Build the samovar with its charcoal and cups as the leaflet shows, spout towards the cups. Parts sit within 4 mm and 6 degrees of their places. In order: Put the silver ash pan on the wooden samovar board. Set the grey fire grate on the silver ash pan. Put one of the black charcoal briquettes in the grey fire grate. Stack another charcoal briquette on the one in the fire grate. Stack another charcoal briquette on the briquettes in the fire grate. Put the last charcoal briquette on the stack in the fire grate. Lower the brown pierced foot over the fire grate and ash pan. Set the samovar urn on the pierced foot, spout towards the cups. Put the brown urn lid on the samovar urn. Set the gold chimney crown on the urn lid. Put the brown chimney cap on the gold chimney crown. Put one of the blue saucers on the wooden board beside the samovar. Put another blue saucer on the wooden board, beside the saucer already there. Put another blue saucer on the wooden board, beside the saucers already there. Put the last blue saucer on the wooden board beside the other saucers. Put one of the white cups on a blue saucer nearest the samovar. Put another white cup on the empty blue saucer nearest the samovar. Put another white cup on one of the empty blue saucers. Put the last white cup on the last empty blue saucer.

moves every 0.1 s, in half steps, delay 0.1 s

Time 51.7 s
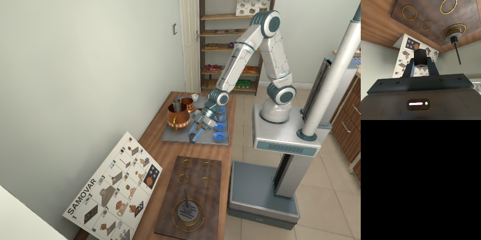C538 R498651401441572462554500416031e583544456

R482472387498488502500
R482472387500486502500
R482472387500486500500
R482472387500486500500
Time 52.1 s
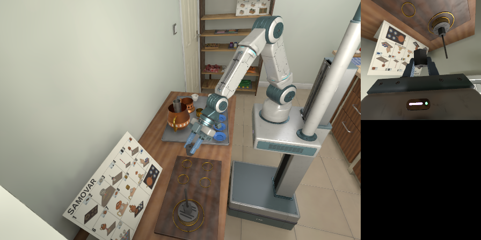C538 R494645377445571457561500421031e581547443

R482472387500486500500
R484472385500486500500
R483476389498488500500
R485494409498490502500
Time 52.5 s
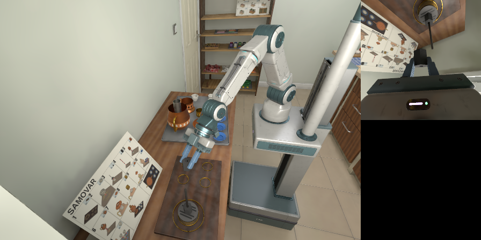C538 R490640353450572452569500428031e577553431

R490512435498492502500
R495526466
R498528488500498500500
R500518500
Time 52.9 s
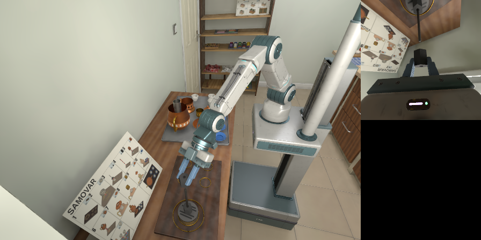C538 R488641338452571449573500431031e573560423

hold
R502500502
hold
hold
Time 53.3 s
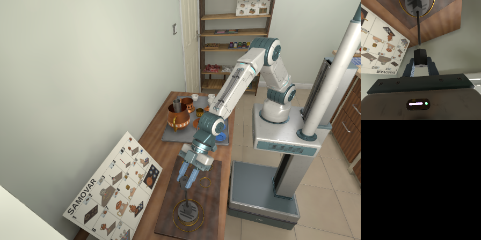C538 R488644338452571449573500432031e572561423

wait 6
R500510500
R500522500
R500526500
R500522502
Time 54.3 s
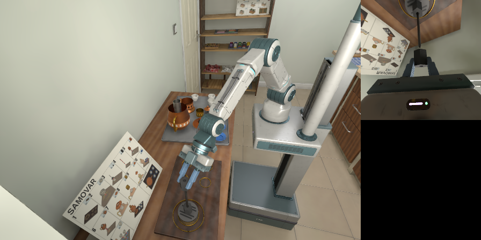C538 R488646338452571449573500432031e572561422

R500518502
R500518500
hold
hold
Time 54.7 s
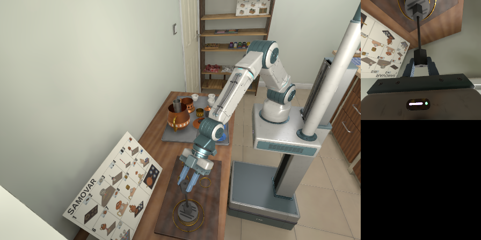C538 R488650338452571449573500432031e570563422

R500498502
hold
R500502500
R500516500
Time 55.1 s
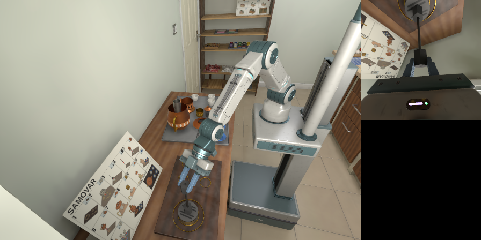C538 R488651338452571449573500432031e570563421

R500534500
R500552502
R500564502
R500568502
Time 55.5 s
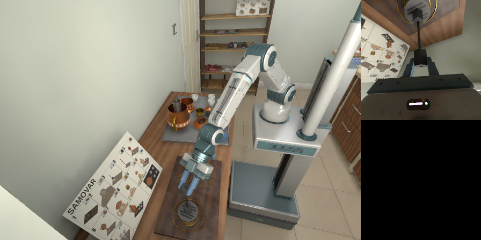C538 R488657338452571449573500432031e568566420

R500570500
R500566500
R500560500
R500548502
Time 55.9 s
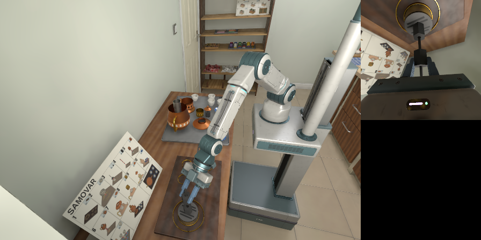C538 R488671338452571449573500432031e563572417

R500538500
R502526500
R502520500
hold
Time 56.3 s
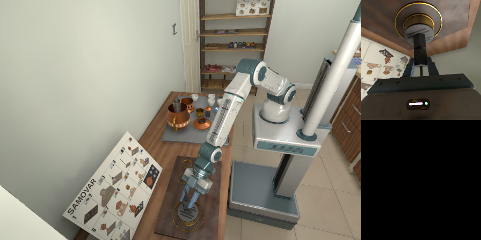C538 R488680338452571449573500432031e560577415

hold
hold
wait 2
R500500500500500500517
hold
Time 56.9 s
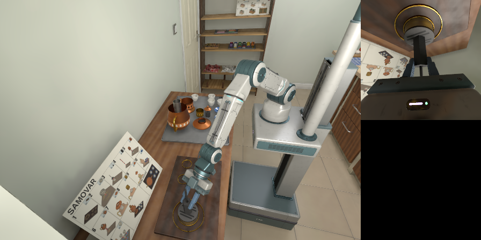C538 R488681338452571449573500432031e560578415

hold
hold
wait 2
R511484514
R525468532502502498500
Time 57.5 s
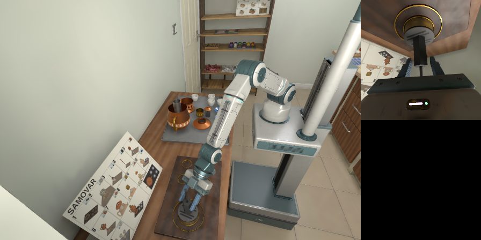C538 R488681338452571449573500432048e560578415

R535460560505506493500
R540470586512510487500
R536488603519516482500
R534502611522518477500
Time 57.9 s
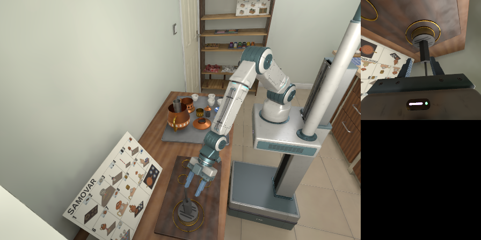C538 R496674352454577455569499428048e565567421

R532510614521520473500
R529510619521522473500
R531510618522520471500
R534510615521520471500
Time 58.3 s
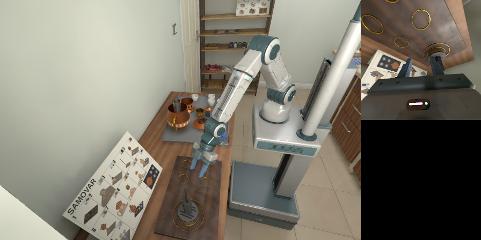C538 R502676376464589473558499419048e572559425

R532510616518522470500e512484520
R535508617516522470500
R534508615515520472500
R532508616514520477500
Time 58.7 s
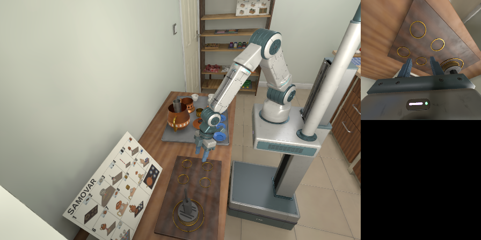C538 R509678399481597489546499411048e575556430

R532508616510520480500
R532506614508520482500
R532504614505520487500
R530506612504520489500
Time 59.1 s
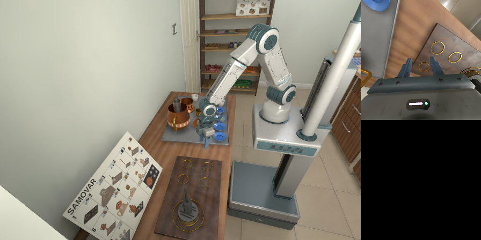C538 R516679423493600497532500405048e574553438

R530506612503520493500
R527506611502518498500
R529504610500518502500
R527504611499518506500
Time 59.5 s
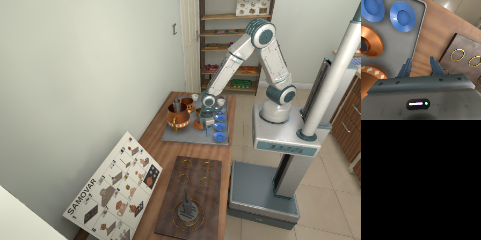C538 R522680446496600499519500402048e575550447

R525506611500518510500
R525506611499518513500
R525504609499518516500
R523502610500518520500
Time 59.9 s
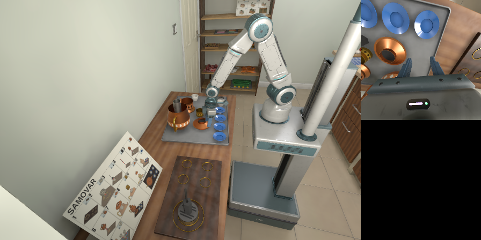C538 R527681469488599499506499400048e578547460

R520502596500516520500
R518504584502514518500
R514502577501512516500
R514502575501512516500
